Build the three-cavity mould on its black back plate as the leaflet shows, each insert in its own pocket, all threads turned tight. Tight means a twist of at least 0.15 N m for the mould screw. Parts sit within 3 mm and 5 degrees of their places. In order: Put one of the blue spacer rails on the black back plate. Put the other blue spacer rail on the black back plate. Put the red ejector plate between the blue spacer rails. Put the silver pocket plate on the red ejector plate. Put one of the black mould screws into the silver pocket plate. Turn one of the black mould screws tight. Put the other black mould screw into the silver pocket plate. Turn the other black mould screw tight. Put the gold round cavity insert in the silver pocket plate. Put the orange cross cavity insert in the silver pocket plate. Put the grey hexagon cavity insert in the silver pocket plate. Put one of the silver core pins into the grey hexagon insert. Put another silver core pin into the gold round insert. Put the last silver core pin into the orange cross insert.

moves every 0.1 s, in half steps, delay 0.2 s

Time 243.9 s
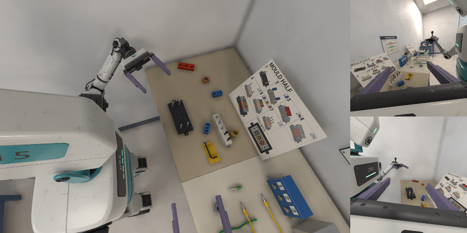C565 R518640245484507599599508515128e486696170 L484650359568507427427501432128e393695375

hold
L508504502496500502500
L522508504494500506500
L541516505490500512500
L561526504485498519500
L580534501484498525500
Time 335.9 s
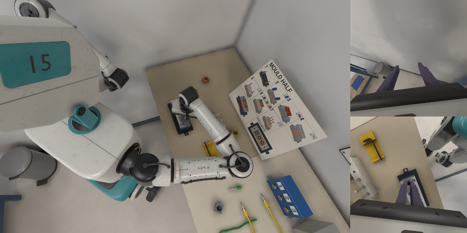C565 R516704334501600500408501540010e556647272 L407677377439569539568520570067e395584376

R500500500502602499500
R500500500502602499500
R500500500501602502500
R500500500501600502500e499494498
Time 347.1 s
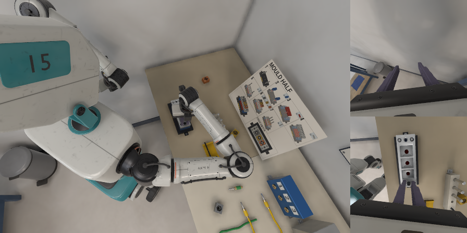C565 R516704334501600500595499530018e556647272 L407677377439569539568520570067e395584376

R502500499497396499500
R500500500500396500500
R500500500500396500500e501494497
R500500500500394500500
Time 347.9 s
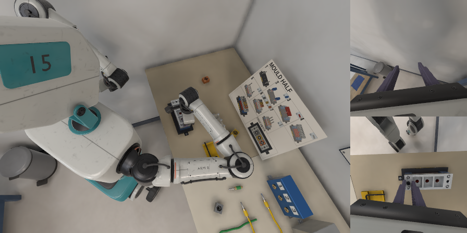C565 R516704334500600500467500594018e556647271 L407677377439569539568520570067e395584376

R500500500499462498500
R500500500499478498500
hold
hold
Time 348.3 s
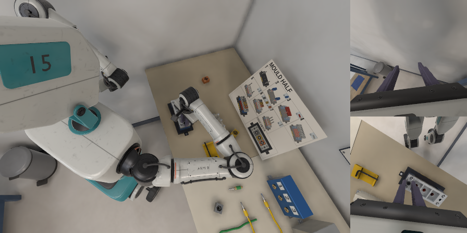C565 R516704334501600500433501574018e556648272 L407677377439569539568520570067e395584376

hold
hold
hold
R500500500500542500500
R498500501500586500500e502494499
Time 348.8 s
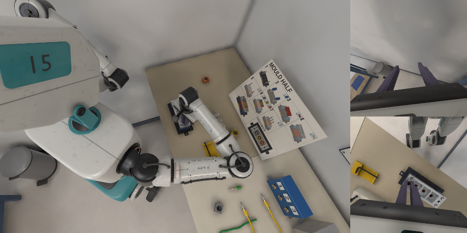C565 R516704334501600500434501575010e556648272 L407677377439569539568520570067e395584376

R498500501500602500500
R498500501503602501500
R498500501503602501500
R498500501501602502500
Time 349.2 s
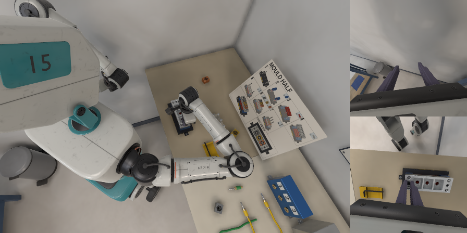C565 R516704334501600500505500600010e556647272 L407677377439569539568520570067e395584376

R498500501501604502500
R499500503502602499500e499494503
R499500503502590499500
R499500503503576501500
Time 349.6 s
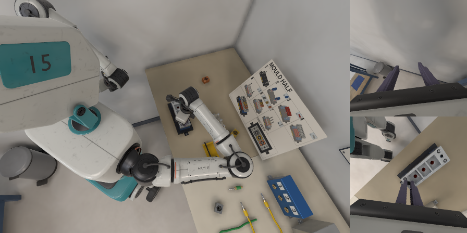C565 R516704334501600499566500575010e556647272 L407677377439569539568520570067e395584376

R499500503503564501500
R499500503502554499500
R499500503500544500500
R499500503500534500500
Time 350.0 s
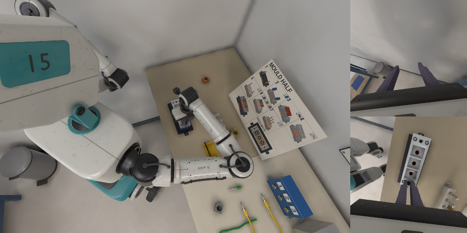C565 R516704334501600499595499531011e556647272 L407677377439569539568520570067e396583376

R499500503503526501500
R499500503503520501500
hold
hold
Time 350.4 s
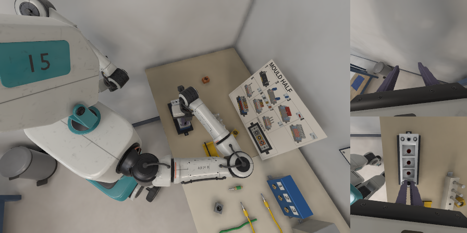C565 R516704334501600500599499515011e556647272 L407677377439569539568520570067e396583376

R499500503500506500500
R499500503500508500500
R499500503502510499500
R501500502502510499500
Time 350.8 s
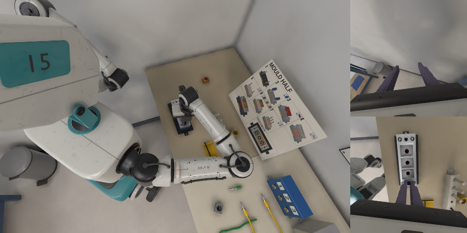C565 R516704334501600499600499510011e556647272 L407677377439569539568520570067e396583376

R501500502500508500500
R499500503500508500500
hold
R499500503503506501500
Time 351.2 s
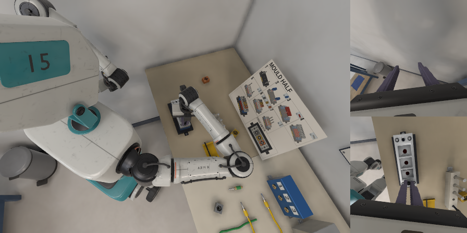C565 R516704334501600499600499504011e556647272 L407677377439569539568520570067e396583376

R501500502503508501500
hold
R501500502500504500500
hold
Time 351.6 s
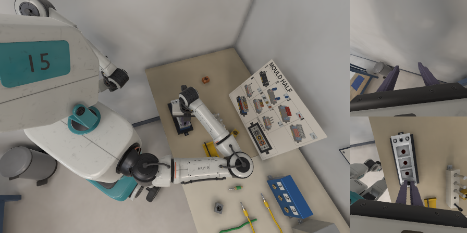C565 R516704334501600500600499500011e556647271 L407677377439569539568520570067e396583376

hold
R499500503502502499500
R501500502502504499500
R501500502500504500500
R501500502500504500500
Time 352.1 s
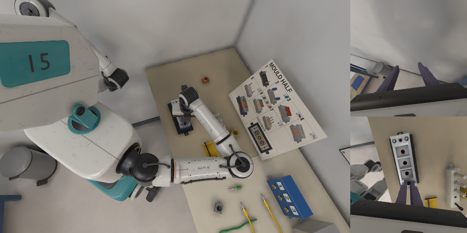C565 R516704334501600500600499499011e556647272 L407677377439569539568520570067e396583376

R501500502500504500500
R501500502502504499500
hold
R501500502500504500500
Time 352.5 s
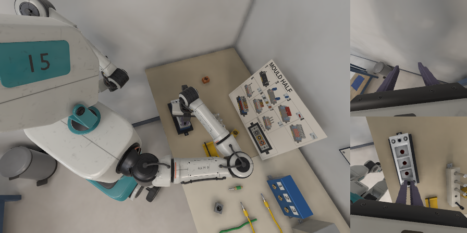C565 R516704334501600500600499497011e556647272 L407677377439569539568520570067e396583376

hold
hold
R501500502502502499500
hold
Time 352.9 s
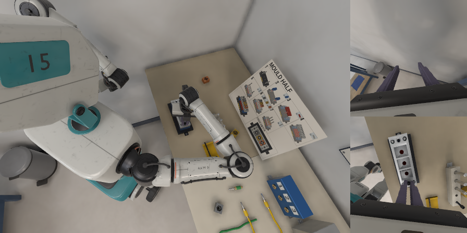C565 R516704334500600499600500495011e556647272 L407677377439569539568520570067e396583376

R501500502500504500500
hold
hold
R501500502502502499500
